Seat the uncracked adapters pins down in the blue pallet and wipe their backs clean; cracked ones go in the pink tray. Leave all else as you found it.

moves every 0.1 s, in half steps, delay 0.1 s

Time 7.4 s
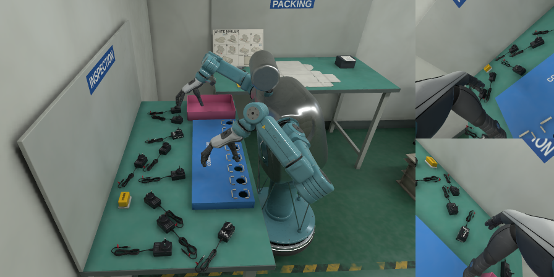C535 R477667564500600500401500487096t515488623i521606624m504606625e505638639 L512658443500600500599500513096t515512623i521394624m504394625e581652407

hold
R500496500 L502496499
R502484499e499496498 L502484501e500488500
R504468499e503488495 L502470501e500476500
R504456501501500502500e506482492 L504458501501500502500e496470501
R502456501e509478493 L502456499e494470502
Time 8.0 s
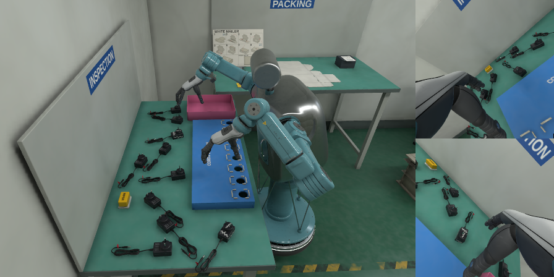C535 R477662564500600500401500487096t515488623i521606624m504606625e505636638 L512654443499600500599501513096t515512623i521394624m504394625e581649407

R500460500e510470497 L500458500e494466502
R500464500e512468497 L500464500e499466502
R500466500e510472499 L502466499e501470502
R500470500e510474499 L500470500e501472502
R500472500e510474499 L500472500e501472502
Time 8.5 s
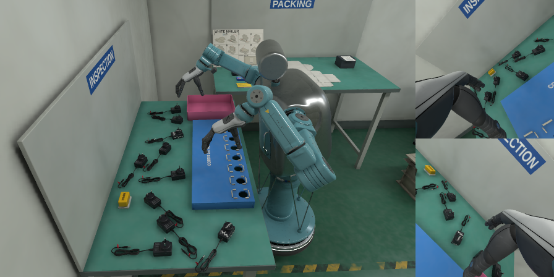C535 R478651565499600500401499487096t515488623i521606624m504606625e508627637 L513642443499600501599501513096t515512623i521394624m504394625e580639408

R500470500e510472499 L500470500e501470502
R500470500e510472499 L500470500e501470502
R500468500e510474497 L500468500e499472502
R500468500e510472499 L498468501e499470502
R500464500e512468499 L498466501e499468504
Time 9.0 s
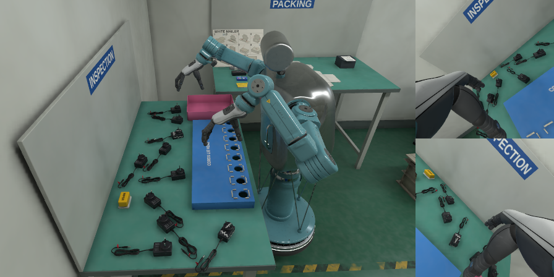C535 R478643564499600500401499487096t515488623i521606624m504606625e510621636 L513635443499600500599501513096t515512623i521394624m504394625e580633409

R498460501e512462499 L500460500e497464505
R498464501e512466499 L499464498e497468505
R498466499e510468497 L498464499e495470505
R498466499e510466497 L496466501e495470505
R499472498e510470497 L498470501e495472505
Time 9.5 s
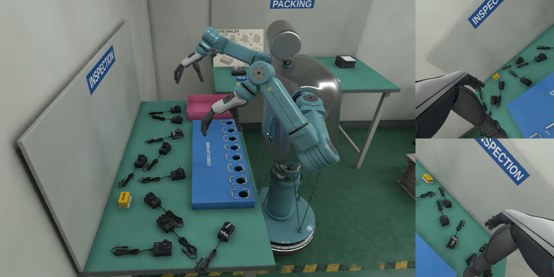C535 R477634564499600500401499487096t515488623i521606624m504606625e513612636 L512625443499600500599501513096t515512623i521394624m504394625e579625410

R498484501499500498500e508480500 L498484501499500498500e499482502
R496496501 L498496499e497494503
R498502501
hold
hold
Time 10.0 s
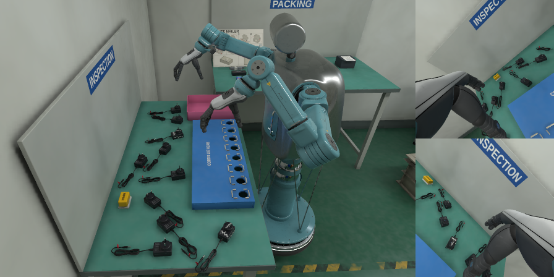C535 R477631564500600500401500487096t515488623i521606624m504606625e515608635 L512622443500600500599500513096t515512623i521394624m504394625e579621411

hold
hold
R501500498498500499500
R504502493493502498500
R506504486486504495500
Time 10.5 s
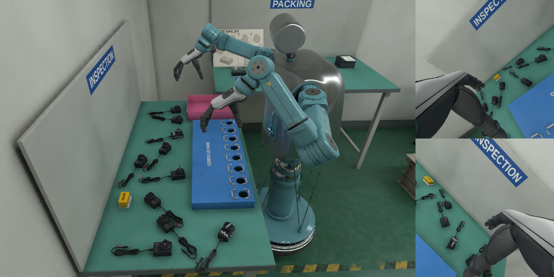C535 R477631564501600499401501488096t515488623i521606624m504606625e515608635 L512622443500600500599500513096t515512623i521394624m504394625e578621411

R511506478479506491500e502506508
R515508473473508487500e502506508
R520508468466510482500e503510510
R525506462461512480500e506508515
R530502459456516475500e506510515
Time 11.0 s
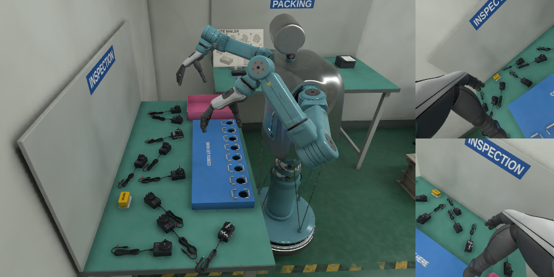C535 R482633556511596475401510494096t515488623i521606624m504606625e515610637 L512622443500600500599500513096t515512623i521394624m504394625e578621411

R535500455452518468500e506512515
R537496453447522459500e507516517
R539486452446526453500e507516517
R544478455443528445500e507522517
R542468457441530437500e510520522
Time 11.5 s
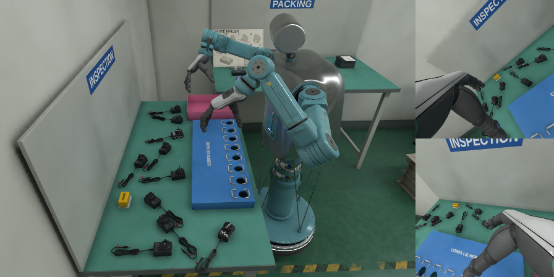C535 R492630542531566432410543501096t515488623i521606624m504606625e517613641 L512622443500600500599500513096t515512623i521394624m504394625e578621411

R537460463439534428500e512520522
R533452468440536419500e512520522
R527446476442536410500e515516525
R519442485442536402500e518516526
R507440494444534393500e518520526
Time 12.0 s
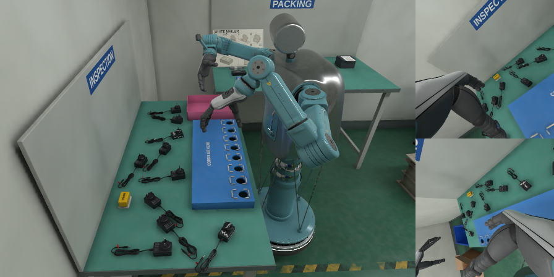C535 R501613532521488403469593481096t515488623i521606624m504606625e521619648 L512622443500600500599500513096t515512623i521394624m504394625e578621411

R495436504442532385500
R477432513439530378500
R454428521433528371500
R425430529428526373500
R400438538425528379500
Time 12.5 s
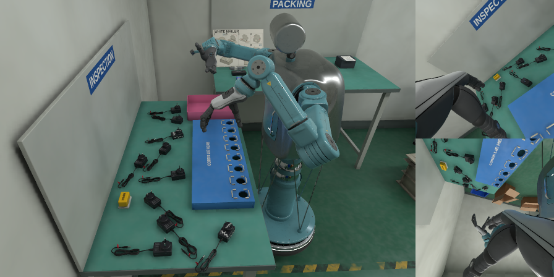C535 R492595536460449424547560435096t515488623i521606624m504606625e524624652 L512622443500600500599500513096t515512623i521394624m504394625e579621411

R378456548426530388500
R369478559427534394500e494508493
R365510568428536397500e491512488
R371540575433538400500e491512488
R384566577434542404500e491512488
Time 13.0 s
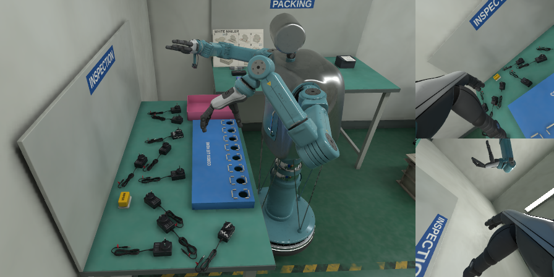C535 R457591552405487472531456416096t515488623i521606624m504606625e523626651 L512622443500600500599500513096t515512623i521394624m504394625e578621411

R403586577440544409500e490510486
R423602575445546413500e493508489
R445612573448546417500e493508489
R467618567454546422500e493508489
R485618560461546428500e493508489
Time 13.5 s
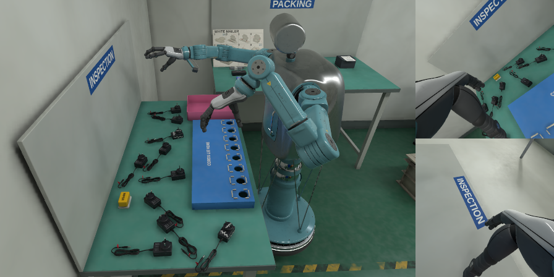C535 R436620574418558498449427455096t515488623i521606624m504606625e521629649 L512622443500600500599500513096t515512623i521394624m504394625e578621411

R504610553469546432500e493504489
R519602547474544437500e493504489
R528592540478542444500e493504489
R534580534484538450500e496506493
R539566529488534456500e496504493
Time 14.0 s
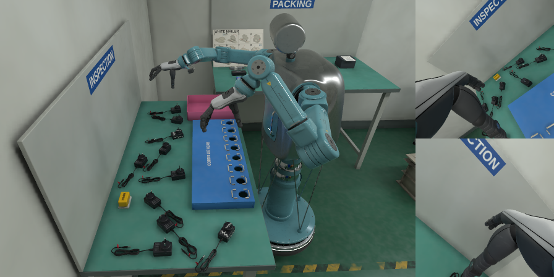C535 R442651588468595502405468504096t515488623i521606624m504606625e520631646 L512622443500600500599500513096t515512623i521394624m504394625e578621411

R540554524491528461500e496504495
R534544520495524466500e496504495
R529534515497520474500e496502495
R524524510499516480500
R519516507498510486500
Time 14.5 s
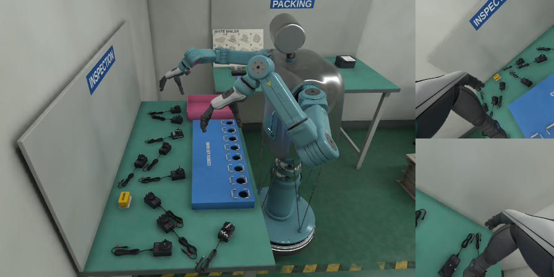C535 R452662592495600500403495525096t515488623i521606624m504606625e519632645 L512622443500600500599500513096t515512623i521394624m504394625e578621411

R510508506500506492500
hold
R500500500
hold
hold
R502520499t500502501i500498501m500497500
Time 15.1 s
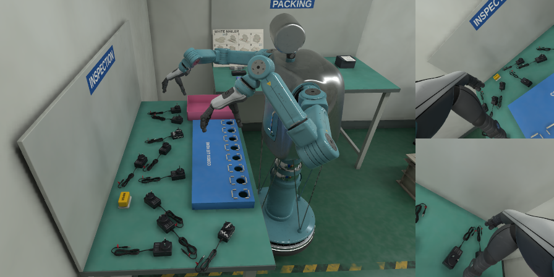C535 R454663593500600500404500529096t515488623i521606624m504606625e519632645 L512622443500600500599500513096t515512623i521394624m504394625e578621411

R502544499t500508501i500492501m500492500
R500568500t500511501i500489501m500488500
R498578501498500501500t500507500i500489500m500488500
R500582500t500505500i500496500m500495500
R500580500e509528502
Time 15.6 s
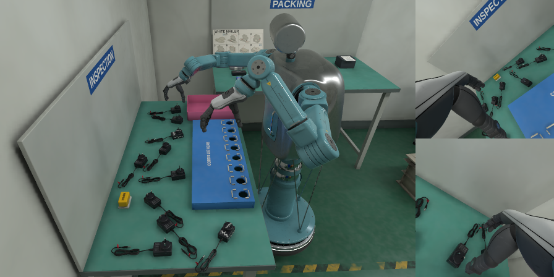C535 R454676593500600500404500529082t515498624i521595625m504595625e520638645 L512622443500600500599500513096t515512623i521394624m504394625e578621411

R500566500t500511501i500495501m500497500
R500548500t500503500i500498500m500498500
R500526500t500508501i500496500m500497500
Rt500497500i500501500m500501500
Ri500501500m500501500
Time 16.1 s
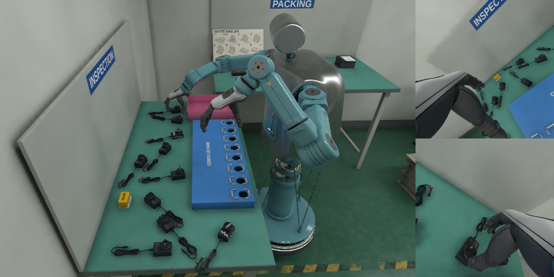C535 R454691593500600500404500529070t515505625i521590626m504591625e522644645 L512622443500600500599500513096t515512623i521394624m504394625e578621411

Rm500501500
R500502500
R501518498
R501536498
R501546498
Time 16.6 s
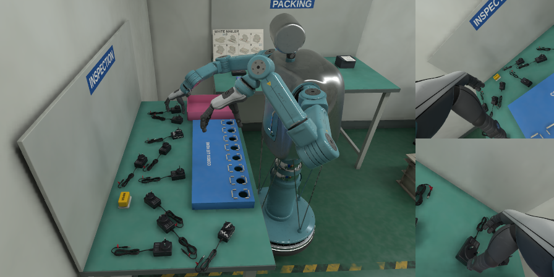C535 R454694593500600499404500529075t515502625i521591626m504592625e522645645 L512622443500600500599500513096t515512623i521394624m504394625e578621411

R501550498
R499544498
R500534500
R500518500
hold
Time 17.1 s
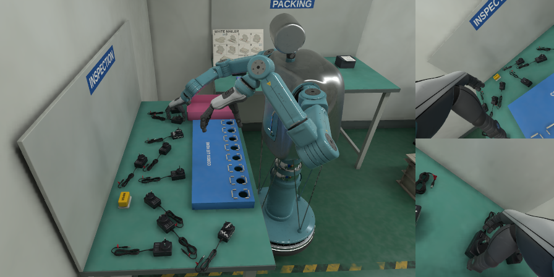C535 R454705592500600500404500529075t515502625i521591626m504592625e523650644 L512622443500600500599500513096t515512623i521394624m504394625e578621411

hold
Rt500501500i500499500m500497500
Rt500506500i500493500m500492500
Rt500510500i500490500m500488500
Rt500510500i500490500m500488500
Rt500509500i500497500m500495500
Rt500496500i500496500m500499500
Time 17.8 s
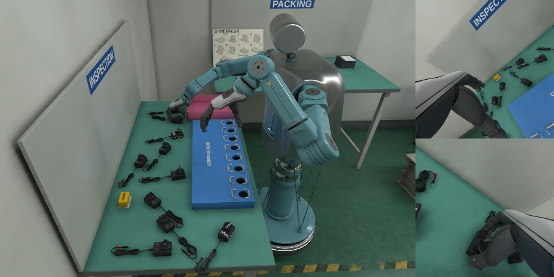C535 R454705592500600500404500529057t515509625i521582626m504582625e523650644 L512622443500600500599500513096t515512623i521394624m504394625e578621411

Rt500503500m500498500
Rt501515499i500489499m500494499
Rt502528496i499484497m501491498
Rt502530495i499483497m501491498
Rt502531494i499482497m501488498
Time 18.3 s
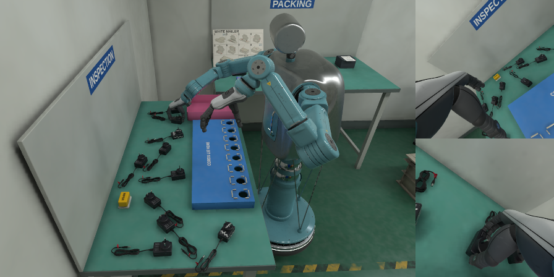C535 R454705592500600500404500529055t516510625i521580626m504580625e523650644 L512622443500600500599500513096t515512623i521394624m504394625e578621411

Ri500481497
Rt501530494
hold
hold
hold
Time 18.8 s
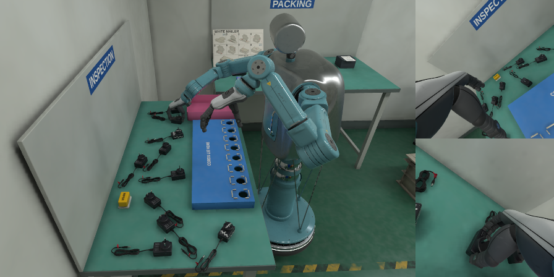C535 R454705592500600500404500529054t515511625i522580626m504580625e523650644 L512622443500600500599500513096t515512623i521394624m504394625e578621411

R500470500 L488500518507504504500t500499500i500501500m500501500
R499438498t502528495i499482497e494470510 L475502536517508510500t500494501i500506501m500507500
R498410492491502496500t502526495i499483497m500489497e490458509 L463508554528510513500t500489501i500512501m500512500
R500398484481506493500t502525496i499484497m500489498e489458505 L454512567535514515500t500485501i500514501m500512500
R498400469468508488500 L449516572538516517500t500487500i500512500m500512500
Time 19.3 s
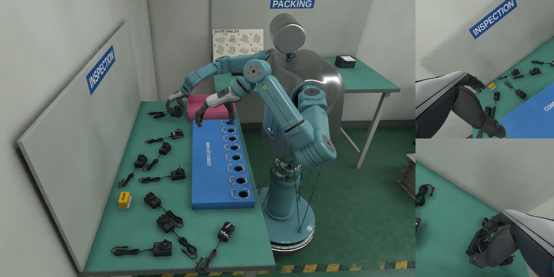C535 R454691591501600495405503530054t515511625i522579626m504580625e522645645 L506623453493599515600506507086t515504624i521403625m504402625e577623411

R495416458454512484500t501524496m500490498 L448516574538516519500t500488500i500511500m500512500
R496432454447514479500i499485498 L446516577538516519500t500496500i500502500m500502500
R495442452447514479500 L446518575538516519500t501482499i500511499m500507499
R495448452447514481500t501526496 L446518575540516518500t500497500i500503500m500503500
R497450451445514482500t501527495i499483497 L446518575540514518500t500490500i500506500m500505500
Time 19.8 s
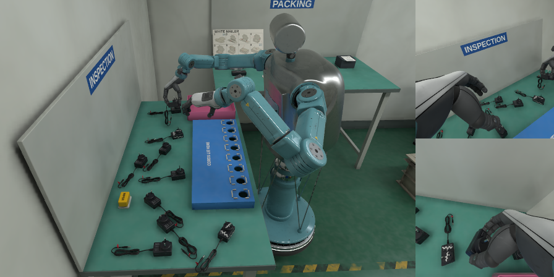C535 R454670578514587453411532533054t516510624i521579626m504580625e519640643 L491627474483585550598521497055t516486624i521418625m504414625e572631413

R497452451445514482500t501528495 L446518577538514519500t499505500i500499500e467550524
R497452451447514481500m500489497 L446518577538516519500i500499500e464554528
R496452449447514481500 L446520575538516519500m500501500
R498454449447514481500e499516490 L444522576538514519500
R498454449445514482500t501526496m501490498e501520489 L445520577538514519500
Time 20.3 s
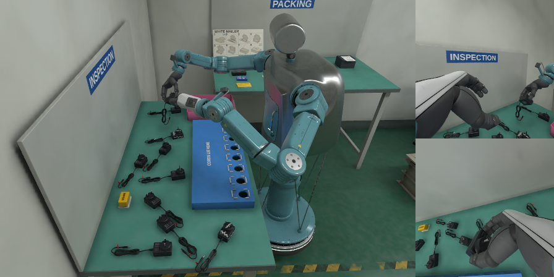C535 R453656563518551416423561520054t515511624i521579625m504580625e518643640 L476631495481559578592539493055t515488624i521418625m504417625e563646420

R500454448445514482500e503526487 L445520579538516519500
R500454446447514481500 L445522577540516518500
R498456449449512481500 L443520578540514518500
R500462456456510485500 L445520579536514517500
R501472466468508488500 L451520584531512516500
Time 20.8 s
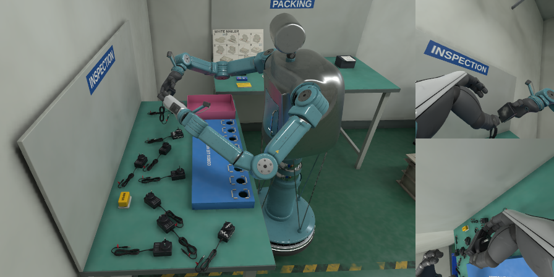C535 R453642548511503401437577495054t515510624i521579625m504580625e519650636 L461635517487524596584555498056t515489624i521418625m504418625e549666443

R501484481482506495500 L464516589524508512500
R500494494493502498500 L476512587515504508500
L488506570
L495504551
L497502528
